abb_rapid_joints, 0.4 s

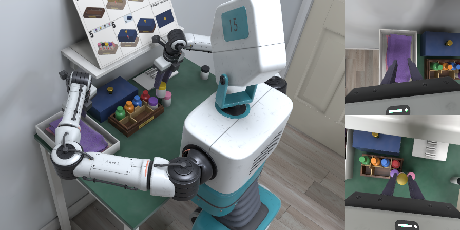R joints 76 45 -67 107 -109 99 -120, 508 -214 154, 25 -2 -97, -7 -100 0, 39. L joints 87 34 -83 85 78 -79 -122, 602 150 142, 30 -12 -95, 10 -98 15, 37. Torso joints 327. Base. Camera -263 754 1194, 41 -58 -70, -76 -64 8
T_ROB_R: MoveAbsJ [76.4,44.9,-66.7,106.6,-108.6,99.0,-120.0], vmax, fine, tool0;
T_ROB_R: g_MoveTo 38.5;
T_ROB_L: MoveAbsJ [86.9,33.9,-82.7,84.5,77.5,-78.8,-122.0], vmax, fine, tool0;
T_ROB_L: g_MoveTo 37.0;
Set_torso [327.5];
Set_base [0.0,0.0,0.0];

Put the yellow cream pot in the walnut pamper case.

T_ROB_R: MoveAbsJ [78.0,34.2,-69.0,102.0,-110.7,99.7,-115.4], vmax, fine, tool0;
T_ROB_R: g_MoveTo 34.8;
